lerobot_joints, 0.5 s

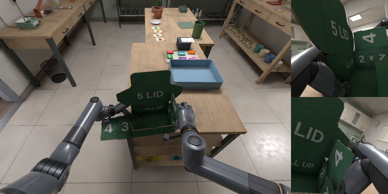R joints 3 53 -56 121 -42 -63 109, 488 -154 884, 54 10 -83, 82 -27 50, 96, tips 17 -10 122, 29 103 124, 6 107 125, -18 107 121. L joints 22 16 -11 63 108 -63 -64, 571 39 805, -7 -81 -59, -60 50 -62, 41, tips 22 -27 122, 27 -84 125, 6 -84 124, -16 -81 121. Torso joints 686. Base. Head 0 49. Camera 127 0 1438, 66 0 -75, 0 -100 0
{"right_j1.pos": 2.7, "right_j2.pos": 53.0, "right_j3.pos": -55.7, "right_j4.pos": 121.3, "right_j5.pos": -42.4, "right_j6.pos": -62.7, "right_j7.pos": 108.6, "right_grip.pos": 100, "right_thumb_x.pos": 16.6, "right_thumb_y.pos": -10.0, "right_thumb_z.pos": 122.1, "right_index_x.pos": 28.8, "right_index_y.pos": 103.3, "right_index_z.pos": 123.6, "right_middle_x.pos": 5.6, "right_middle_y.pos": 106.7, "right_middle_z.pos": 124.9, "right_ring_x.pos": -18.0, "right_ring_y.pos": 107.0, "right_ring_z.pos": 121.3, "left_j1.pos": 21.8, "left_j2.pos": 16.0, "left_j3.pos": -10.9, "left_j4.pos": 63.3, "left_j5.pos": 107.8, "left_j6.pos": -63.2, "left_j7.pos": -64.4, "left_grip.pos": 43, "left_thumb_x.pos": 21.5, "left_thumb_y.pos": -26.7, "left_thumb_z.pos": 122.0, "left_index_x.pos": 26.9, "left_index_y.pos": -84.0, "left_index_z.pos": 124.8, "left_middle_x.pos": 5.6, "left_middle_y.pos": -84.4, "left_middle_z.pos": 124.5, "left_ring_x.pos": -15.7, "left_ring_y.pos": -81.2, "left_ring_z.pos": 120.9, "t1.pos": 685.9, "forward.pos": 0.0, "left.pos": 0.0, "turn_left.pos": 0.0, "pan.pos": 0.0, "tilt.pos": 48.7}

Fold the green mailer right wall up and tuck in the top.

{"right_j1.pos": 2.9, "right_j2.pos": 52.9, "right_j3.pos": -55.7, "right_j4.pos": 121.0, "right_j5.pos": -42.1, "right_j6.pos": -62.6, "right_j7.pos": 108.5, "right_grip.pos": 98, "right_thumb_x.pos": 18.7, "right_thumb_y.pos": -8.5, "right_thumb_z.pos": 122.1, "right_index_x.pos": 28.5, "right_index_y.pos": 97.1, "right_index_z.pos": 125.6, "right_middle_x.pos": 5.6, "right_middle_y.pos": 106.8, "right_middle_z.pos": 124.9, "right_ring_x.pos": -17.5, "right_ring_y.pos": 107.0, "right_ring_z.pos": 121.3, "left_j1.pos": 22.9, "left_j2.pos": 14.8, "left_j3.pos": -10.2, "left_j4.pos": 58.6, "left_j5.pos": 108.0, "left_j6.pos": -64.2, "left_j7.pos": -67.9, "left_grip.pos": 40, "left_thumb_x.pos": 17.3, "left_thumb_y.pos": -19.1, "left_thumb_z.pos": 123.9, "left_index_x.pos": 25.7, "left_index_y.pos": -72.9, "left_index_z.pos": 124.8, "left_middle_x.pos": 5.6, "left_middle_y.pos": -75.9, "left_middle_z.pos": 124.5, "left_ring_x.pos": -14.6, "left_ring_y.pos": -70.5, "left_ring_z.pos": 121.0, "t1.pos": 685.5, "forward.pos": 0.0, "left.pos": 0.0, "turn_left.pos": 0.0, "pan.pos": 0.0, "tilt.pos": 48.7}
